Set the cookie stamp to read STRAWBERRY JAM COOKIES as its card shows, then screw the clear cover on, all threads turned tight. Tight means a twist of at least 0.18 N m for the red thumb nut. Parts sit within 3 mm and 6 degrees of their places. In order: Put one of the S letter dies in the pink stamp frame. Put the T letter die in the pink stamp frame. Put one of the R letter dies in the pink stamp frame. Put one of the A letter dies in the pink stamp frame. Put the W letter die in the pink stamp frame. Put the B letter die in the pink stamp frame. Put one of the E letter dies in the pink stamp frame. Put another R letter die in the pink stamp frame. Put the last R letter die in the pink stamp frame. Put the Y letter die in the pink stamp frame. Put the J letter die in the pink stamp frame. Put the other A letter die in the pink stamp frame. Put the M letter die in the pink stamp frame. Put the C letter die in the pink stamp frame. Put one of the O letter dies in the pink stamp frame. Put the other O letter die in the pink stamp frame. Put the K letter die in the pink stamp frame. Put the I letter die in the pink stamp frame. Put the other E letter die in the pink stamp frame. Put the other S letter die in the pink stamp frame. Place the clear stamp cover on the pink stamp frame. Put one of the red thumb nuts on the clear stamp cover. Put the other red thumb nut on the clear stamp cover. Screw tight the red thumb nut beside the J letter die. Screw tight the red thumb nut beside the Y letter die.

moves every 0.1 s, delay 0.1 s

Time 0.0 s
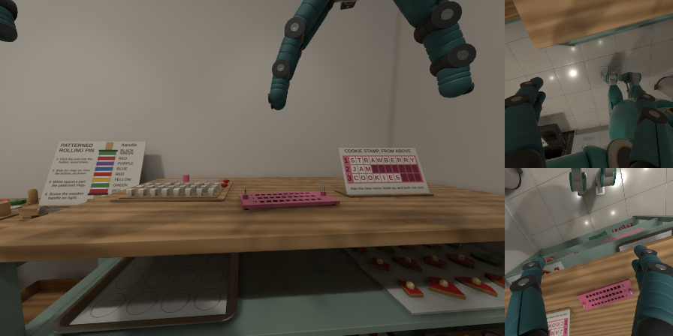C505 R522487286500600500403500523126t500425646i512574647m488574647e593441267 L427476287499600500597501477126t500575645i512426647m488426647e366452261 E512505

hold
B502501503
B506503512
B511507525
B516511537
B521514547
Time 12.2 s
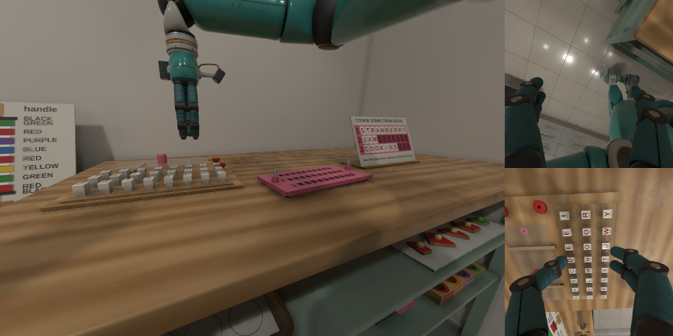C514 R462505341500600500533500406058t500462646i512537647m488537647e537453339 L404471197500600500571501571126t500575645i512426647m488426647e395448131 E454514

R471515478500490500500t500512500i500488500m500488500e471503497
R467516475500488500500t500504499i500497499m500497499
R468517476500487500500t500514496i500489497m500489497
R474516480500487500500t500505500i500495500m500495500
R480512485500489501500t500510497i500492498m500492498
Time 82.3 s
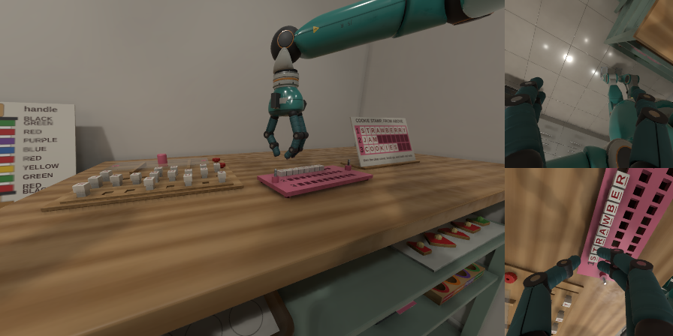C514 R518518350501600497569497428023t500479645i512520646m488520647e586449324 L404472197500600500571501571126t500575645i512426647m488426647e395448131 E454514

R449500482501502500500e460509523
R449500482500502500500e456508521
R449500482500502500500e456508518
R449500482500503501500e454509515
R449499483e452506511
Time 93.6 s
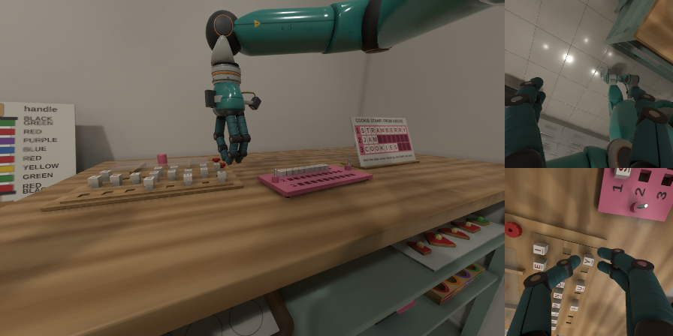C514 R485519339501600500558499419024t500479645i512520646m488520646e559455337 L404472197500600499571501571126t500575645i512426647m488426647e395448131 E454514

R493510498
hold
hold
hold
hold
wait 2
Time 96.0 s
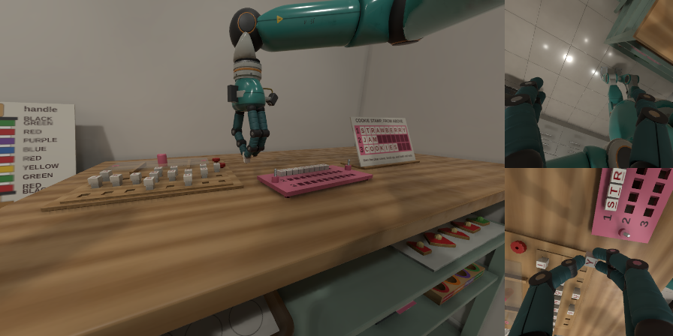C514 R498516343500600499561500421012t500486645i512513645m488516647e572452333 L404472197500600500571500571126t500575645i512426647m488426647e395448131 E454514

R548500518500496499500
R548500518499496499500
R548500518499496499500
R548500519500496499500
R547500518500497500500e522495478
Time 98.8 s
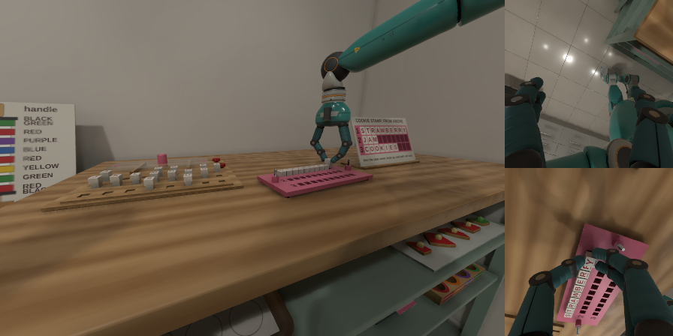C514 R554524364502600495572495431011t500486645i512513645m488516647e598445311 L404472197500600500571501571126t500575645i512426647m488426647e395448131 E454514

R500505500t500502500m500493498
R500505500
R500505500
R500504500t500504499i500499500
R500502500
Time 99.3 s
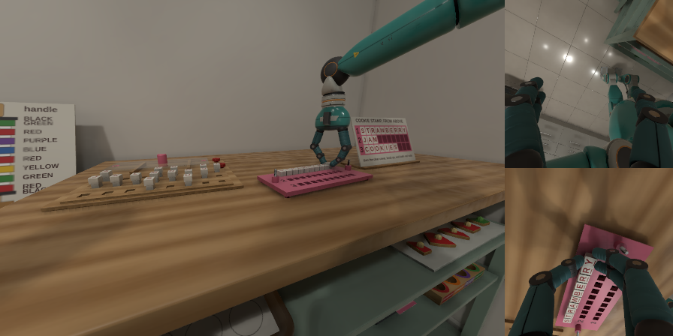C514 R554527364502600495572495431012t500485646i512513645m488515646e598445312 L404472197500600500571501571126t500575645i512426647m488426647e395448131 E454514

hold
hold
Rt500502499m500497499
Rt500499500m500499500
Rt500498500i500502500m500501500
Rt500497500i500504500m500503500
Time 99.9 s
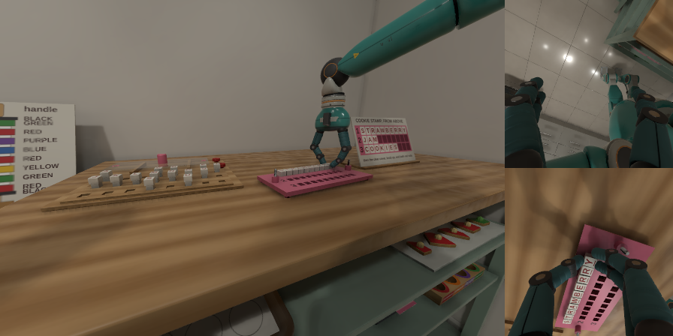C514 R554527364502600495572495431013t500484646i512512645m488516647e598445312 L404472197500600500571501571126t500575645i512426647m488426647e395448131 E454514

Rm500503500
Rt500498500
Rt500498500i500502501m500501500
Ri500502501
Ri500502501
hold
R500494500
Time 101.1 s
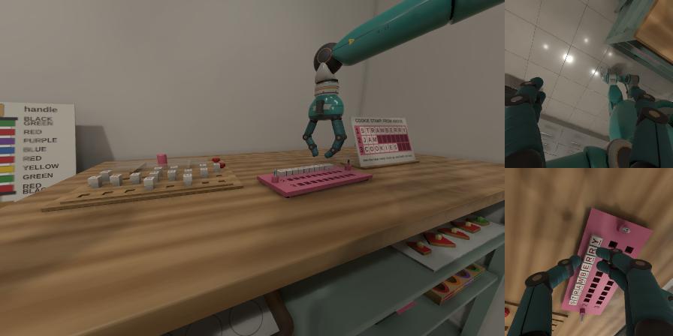C514 R546519362502600496572496431021t500480646i512518646m488519647e597445312 L404472197500600500571501571126t500575645i512426647m488426647e395448131 E454514

R449498486500503500500
R448500486500503501500
R448500486
R448500486501502501500
R448500486501502500500
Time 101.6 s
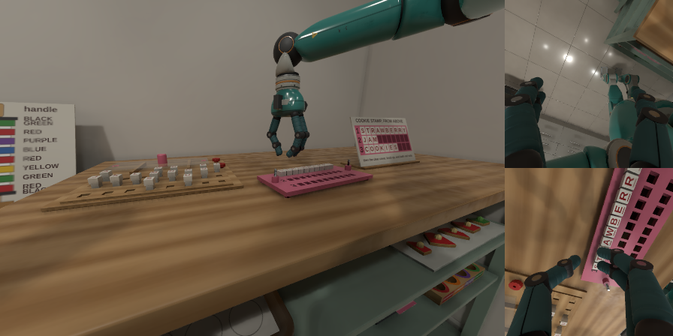C514 R518518355501600496569496427023t500479646i512520647m488520647e585449324 L404472197500600500571501571126t500575645i512426647m488426647e395448131 E454514

R448499486500502500500e462508522
R448499487500502501500e460505519
R448499487501502501500
R449501486501502500500
R448500485500502500500
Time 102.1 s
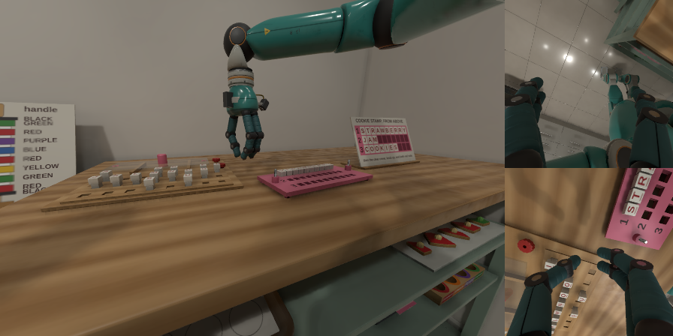C514 R489518348501600497566497425023t500479646i512520647m488520647e565454336 L404472197500600499571501571126t500575645i512426647m488426647e395448131 E454514

R449500486500502501500
R448500486501502501500
R449500486501502501500
R449500486501502501500e451503498
R448500486e449501494
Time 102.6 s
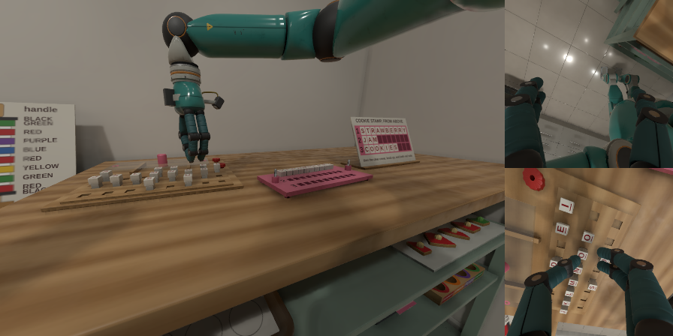C514 R461518340501600498563498422023t500479646i512520647m488520647e538458340 L404472197500600499571501571126t500575645i512426647m488426647e395448131 E454514

R448499486501502500500
R449499486
R451501487501502501500
R456501488501502501500
R464500490501502501500
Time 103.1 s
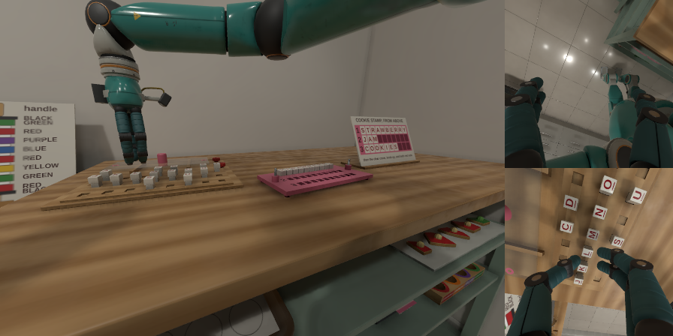C514 R433517334501600499560499420023t500479646i512520647m488520647e510459335 L404471197500600500571501571126t500575645i512426647m488426647e395448131 E454514

R471501492501502501500
R475504493
R480507495
R486510496
R492510498
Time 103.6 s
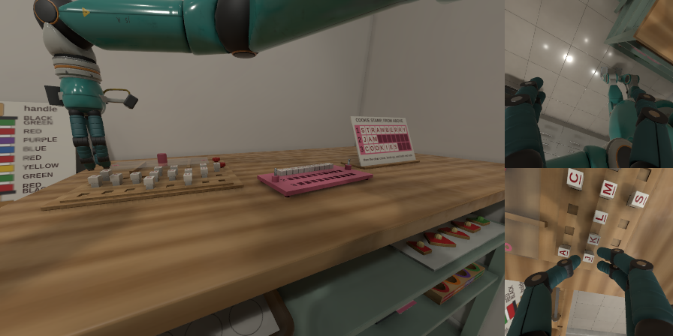C514 R419520330500600500558500419023t500479646i512520647m488520647e494461326 L404471197500600500571501571126t500575645i512426647m488426647e395448131 E454514

hold
hold
hold
hold
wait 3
R500504500
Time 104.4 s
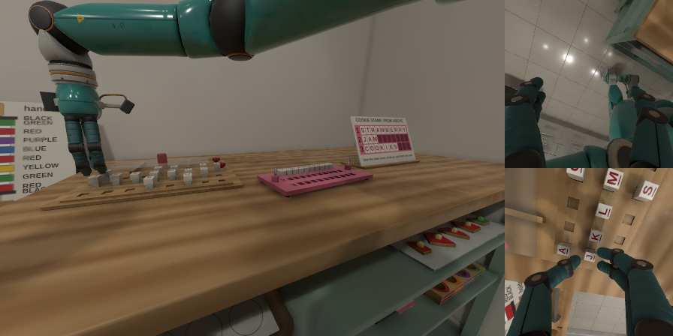C514 R418522330500600500558500419023t500479646i512520647m488520647e492462325 L404471197500600500571501571126t500575645i512426647m488426647e395448131 E454514

R500508501
R500509501
R500508500t500505500i500496500m500495500
R500506500t500506500i500495500
R500503500t500506500i500495500m500495500
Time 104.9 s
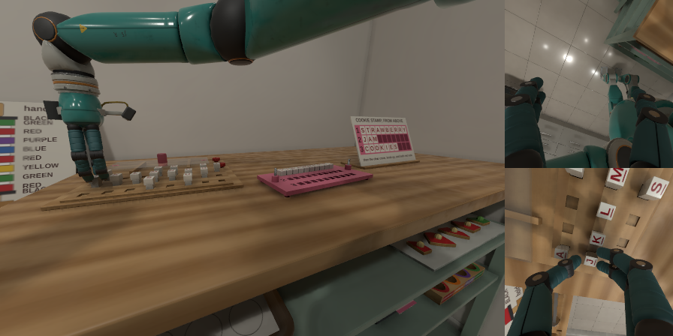C514 R418525330500600500558500419019t500482646i512518647m488518647e492464325 L404471197500600500571501571126t500575645i512426647m488426647e395448131 E454514

R500501500t500502500i500499500m500499500
R500499500t500504498i500498499m500496498
R500491500t500505498i500498499m500495498
R503481500t500506498i500496499m500494498
R517475502
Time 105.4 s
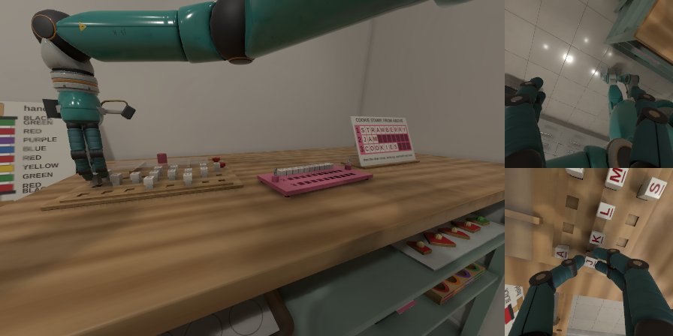C514 R418523330500600500558500419012t500486645i512514646m488516647e492464325 L404471197500600500571501571126t500575645i512426647m488426647e395448131 E454514

R533475503m500493498
R545484505499498500500t500504499
R550494505499496499500
R553499505499496499500
R553500505499496499500
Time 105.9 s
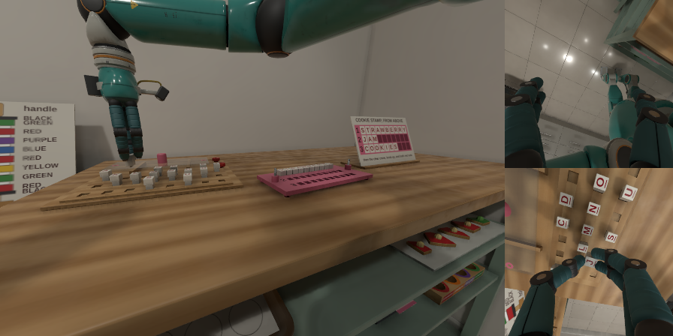C514 R439515331500600500561500421011t500486646i512511645m488516647e511458335 L404471197500600500571500571126t500575645i512426647m488426647e395448131 E454514

R554500506499497499500e551492511
R554501506499497499500
R553500505499497500500
R553501505499497500500
R553500505499497499500
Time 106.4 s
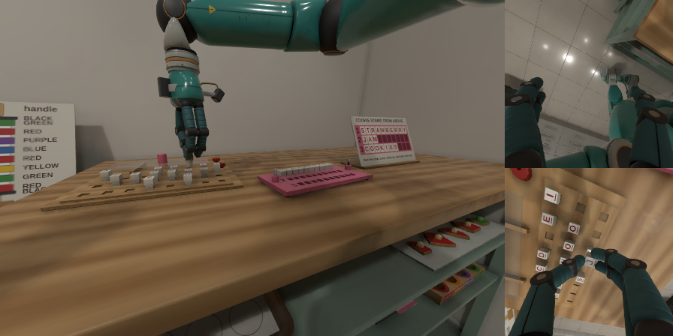C514 R468515334500600499565500424011t500486646i512511645m488516647e540455340 L404471197500600500571500571126t500575645i512426647m488426647e395448131 E454514

R553500505499497499500
R552500506499497499500
R553500506499497499500
R552500505
R549500505500498499500
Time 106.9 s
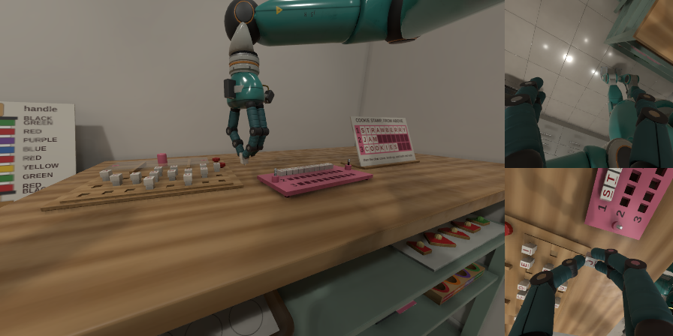C514 R497515336500600498570498428011t500486646i512511645m488516647e568452334 L404471197500600500571500571126t500575645i512426647m488426647e395448131 E454514

R541501504500497499500
R534502503499496499500
R528504503
R524507503
R517510502
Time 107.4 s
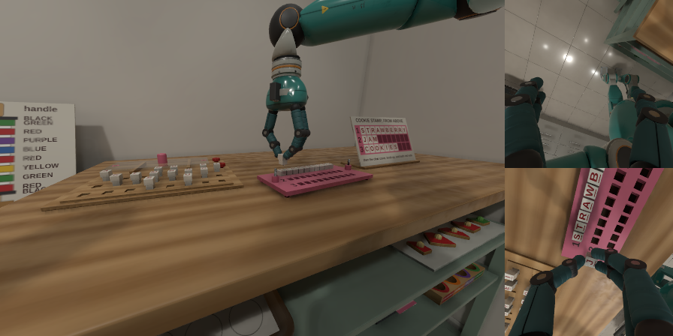C514 R517516338501600497573497431011t500486646i512511645m488516647e587448322 L404471197500600500571500571126t500575645i512426647m488426647e395448131 E454514

R509512501
R503509500
hold
R500500500
hold
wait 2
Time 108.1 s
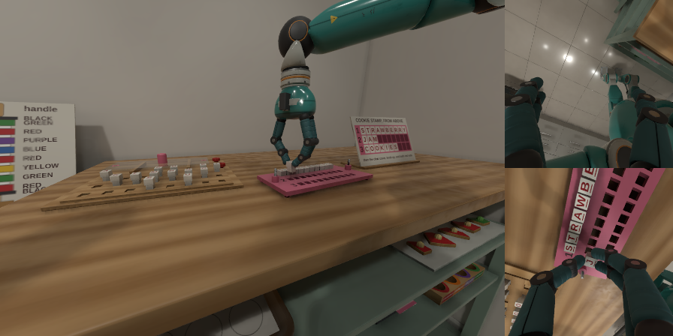C514 R521520338501600497573497431011t500486646i512511645m488516647e590447320 L404471197500600500571501571126t500575645i512426647m488426647e395448131 E454514

hold
R500501500
R499503500501499501500
R499505500
R500505501
R500505501
R500504500
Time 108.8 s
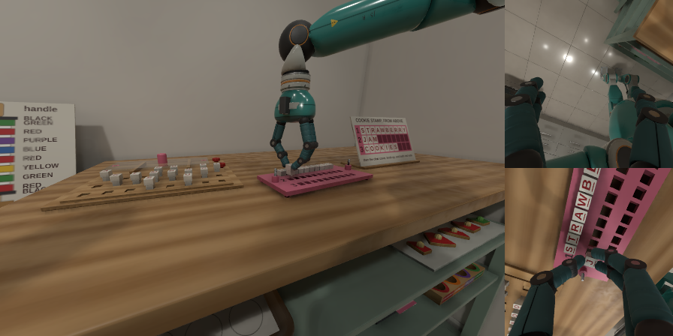C514 R520522338501600498573498432011t500486646i512511645m488516647e590447320 L404471197500600500571501571126t500575645i512426647m488426647e395448131 E454514

R500504500
R500505500
R500505500
R500504500
R500504500
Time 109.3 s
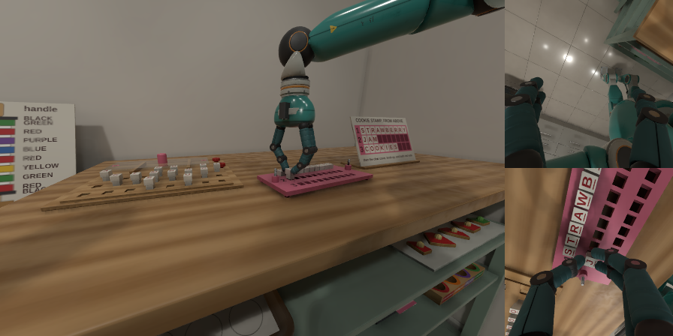C514 R520524338501600498573498432011t500486646i512511645m488516647e590447320 L404471197500600500571501571126t500575645i512426647m488426647e395448131 E454514

R500505500
R500504500
hold
hold
hold
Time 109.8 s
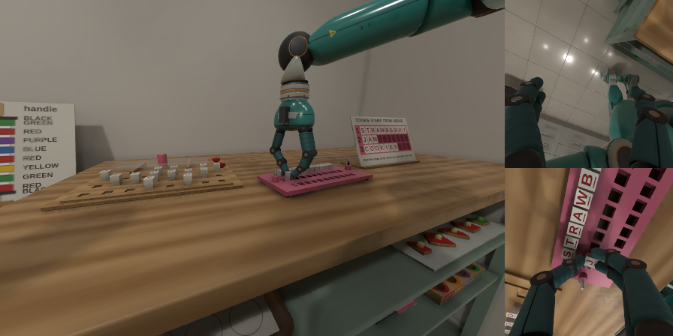C514 R520526338501600498573498432011t500486646i512511645m488516647e589448321 L404471197500600500571501571126t500575645i512426647m488426647e395448131 E454514

Rt500502499m500497499
R500500499t500501500m500499500
Rt500498500i500502500m500502500
Rt500497500i500503500m500503500
Rt500496500i500504500m500503500
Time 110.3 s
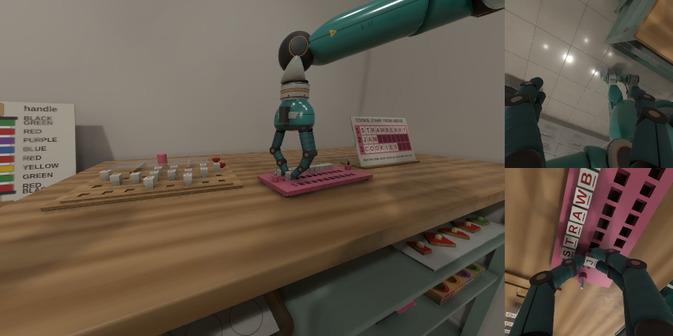C514 R520526338501600498573498432013t500485646i512512645m488518647e589448321 L404471197500600500571501571126t500575645i512426647m488426647e395448131 E454514

hold
Rm500500499
Rm500499500
Rt500498500
R501499499
R500494499
R497485499t500498500
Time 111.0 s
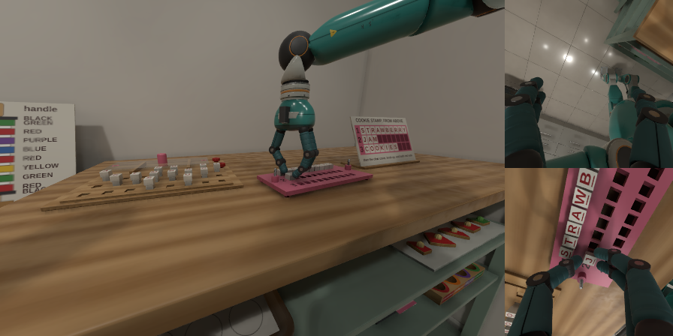C514 R521526338501600498573498432019t500481646i512515645m488519647e590447320 L404471197500600500571501571126t500575645i512426647m488426647e395448131 E454514

R486481500t500499500i500502501
R469483500
R455488501500501500500t500499500i500504501m500501500
R448494501500503500500e455510529
R446498501500504500500e451508526
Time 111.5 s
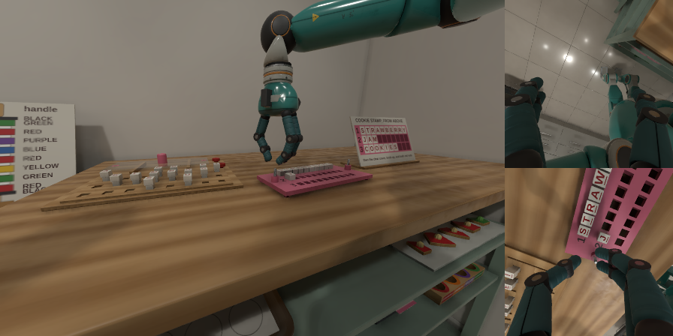C514 R509518338500600498573498431021t500480646i512517646m488519647e581450327 L404471197500600500571501571126t500575645i512426647m488426647e395448131 E454514

R447500500501504500500
R447501500501503500500
R447499500501503501500
R447500500500503501500
R447500500500503501500
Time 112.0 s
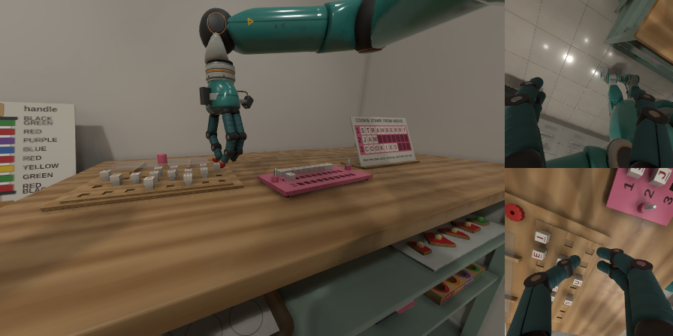C514 R479518339501600499568499427024t500479646i512519646m488520647e554455339 L404471197500600499571501571126t500575645i512426647m488426647e395448131 E454514

R447500501501503501500
R448500501501503500500
R447500500501503500500
R447500500501503501500
R448500500501503501500e449501485
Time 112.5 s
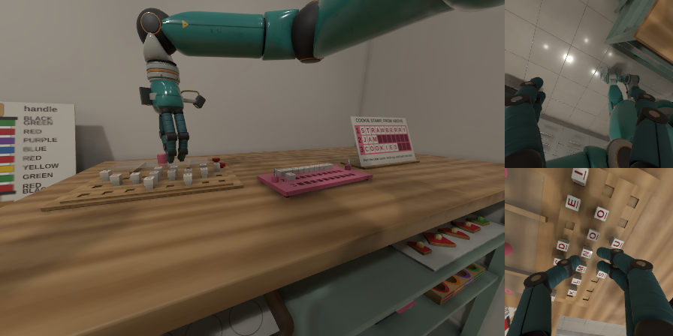C514 R450518340501600499564499423024t500479646i512519646m488520647e525459339 L404471197500600499571501571126t500575645i512426647m488426647e395448131 E454514

R448499500500503501500
R453499500501503501500
R462501501501503500500
R468502501
R472504501501501501500
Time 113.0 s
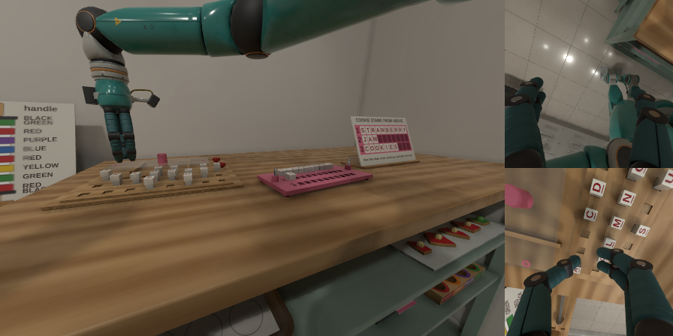C514 R424517340501600499559499419024t500479646i512519646m488520647e498460329 L404471197500600499571501571126t500575645i512426647m488426647e395448131 E454514

R479506501
R486510500
R493510500
hold
R499501501
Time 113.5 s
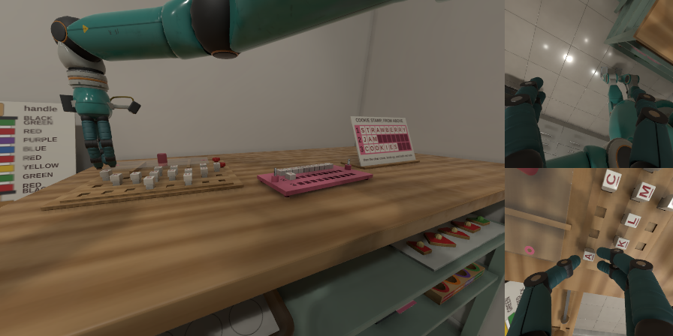C514 R414521340500600500558500419024t500479646i512519646m488520647e486463320 L404471197500600500571501571126t500575645i512426647m488426647e395448131 E454514

hold
hold
hold
hold
hold
R500504500
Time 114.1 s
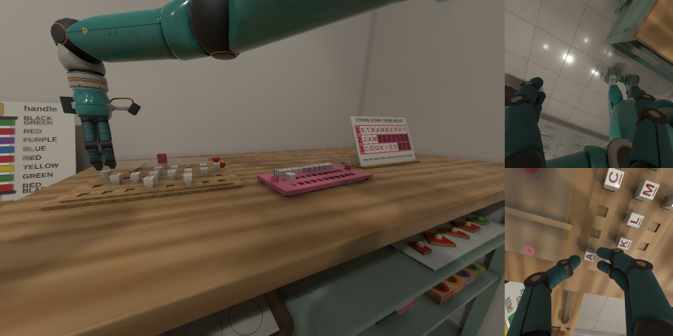C514 R414522341500600500558500419024t500479646i512519646m488520647e486464320 L404471197500600500571501571126t500575645i512426647m488426647e395448131 E454514

R500507500500501500500
R500509500
R500508500t500505500i500496500m500494499
R500506500i500495500
R500503500t500505500m500494500
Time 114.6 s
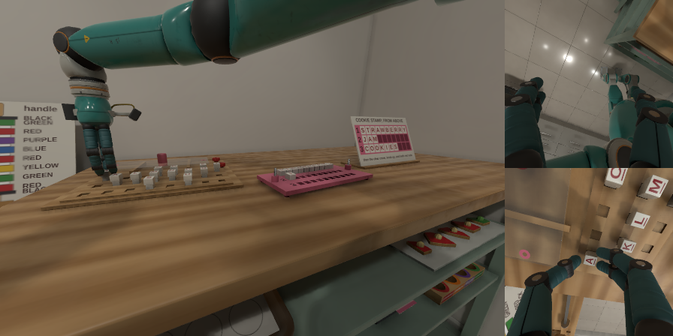C514 R414525341500600500558500418022t500480646i512519646m488519647e486465320 L404471197500600500571501571126t500575645i512426647m488426647e395448131 E454514

R500502500i500499500m500498500
R500499500t500504498i500498499m500496499
R501490500t500505498i500497499m500496498
R505480500t500506498i500496499m500494498
R520476500
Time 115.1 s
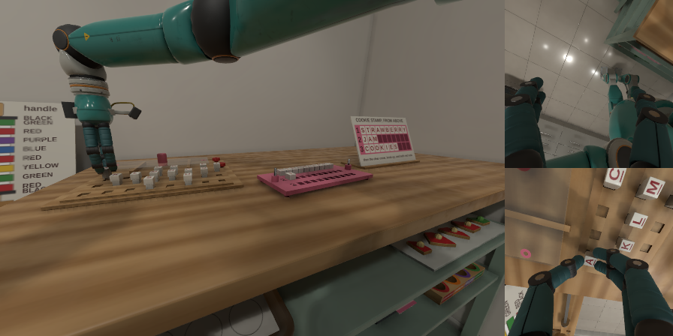C514 R414523340500600500558500418012t500485645i512513646m488515647e487465321 L404471197500600500571501571126t500575645i512426647m488426647e395448131 E454514

R537478501t500504499
R549486502499498500500m500493498
R555495501498496499500
R556500500499496499500
R556500500499496499500
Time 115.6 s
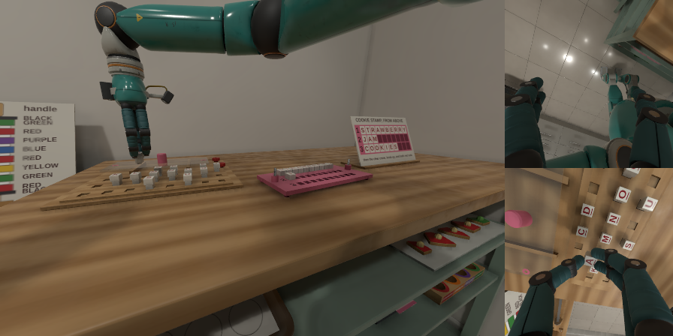C514 R434515341500600500560500420011t500485645i512511645m488515647e509459334 L404471197500600500571500571126t500575645i512426647m488426647e395448131 E454514

R556500500499497499500
R556501501499497500500
R556501501499497500500
R556500501499497499500
R555500501499497499500e552491495
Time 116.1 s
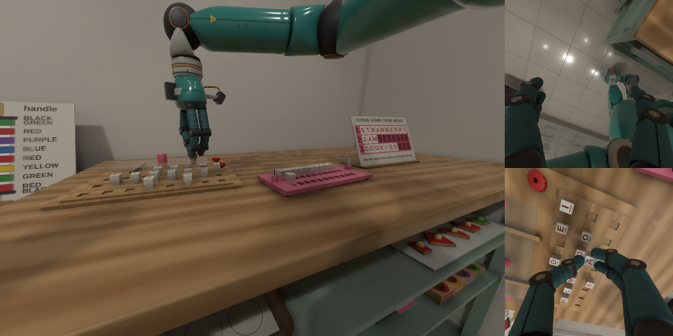C514 R468515340500600500565500424011t500485645i512511645m488515647e540456340 L404471197500600500571500571126t500575645i512426647m488426647e395448131 E454514

R556500501499497499500e553488490
R556501500499497499500
R556501500499497499500
R555499501499497499500
R553500501499497499500
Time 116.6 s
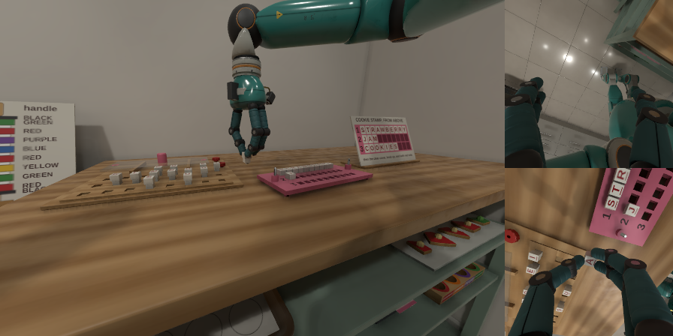C514 R498515340500600499569499428011t500485645i512511645m488515647e569451334 L404471197500600500571500571126t500575645i512426647m488426647e395448131 E454514

R546501501499497499500
R539501500499497499500
R532503500
R526506501
R518509501
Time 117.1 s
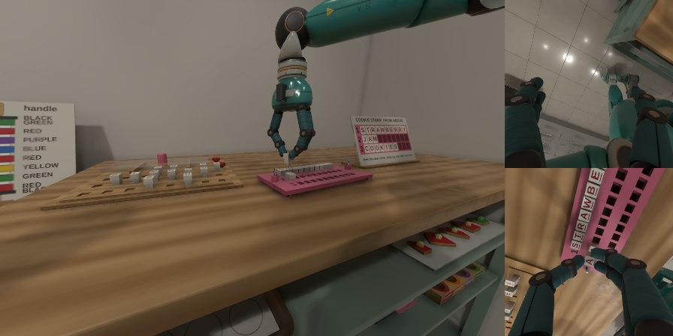C514 R520516340501600497572497431011t500485645i512511645m488515647e589447321 L404471197500600500571500571126t500575645i512426647m488426647e395448131 E454514

R512511501
R505508500
hold
R500500500
hold
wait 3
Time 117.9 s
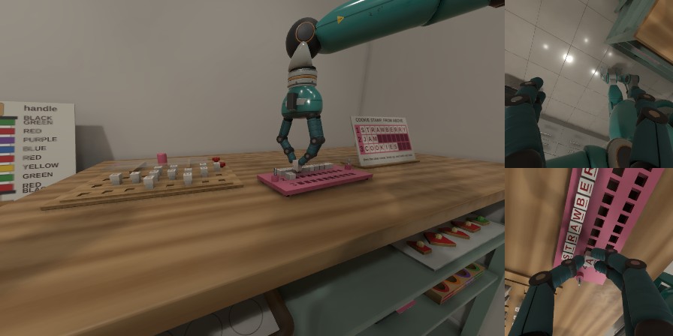C514 R525520340501600497572497431011t500485645i512511645m488515647e593446317 L404471197500600500571501571126t500575645i512426647m488426647e395448131 E454514

R500501500
R499503499501501501500
R499505499
R499505500
R499505500m500492497
R500505500
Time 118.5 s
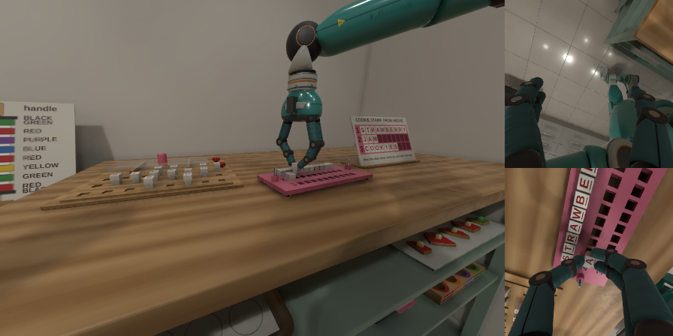C514 R524521340501600498572498430011t500485645i512511645m488515647e593446317 L404471197500600500571501571126t500575645i512426647m488426647e395448131 E454514

R500505500
R500504500
R500504500
R500505500
R500505500
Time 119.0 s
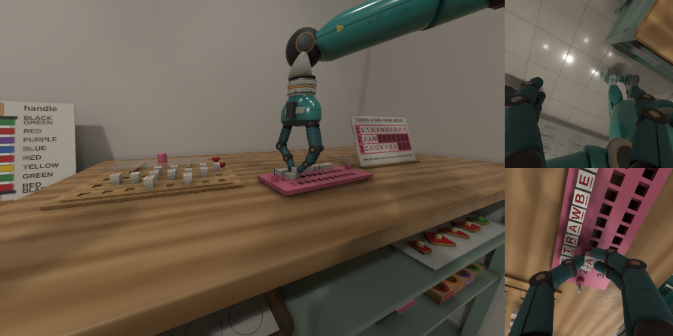C514 R524524340501600498572498430011t500485645i512511645m488515647e592446318 L404471197500600500571501571126t500575645i512426647m488426647e395448131 E454514

R500504500
R500503500
hold
hold
hold
Rt500502500m500496499
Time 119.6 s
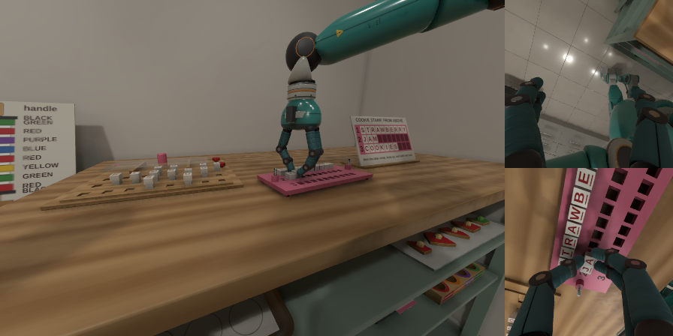C514 R524526340501600498572498430011t500485645i512511645m488515647e592447318 L404471197500600500571501571126t500575645i512426647m488426647e395448131 E454514

Rt500501500m500499500
Rt500499500i500502500m500502500
Rt500497500i500503500m500503500
Rt500497499i500504500m500503499
hold
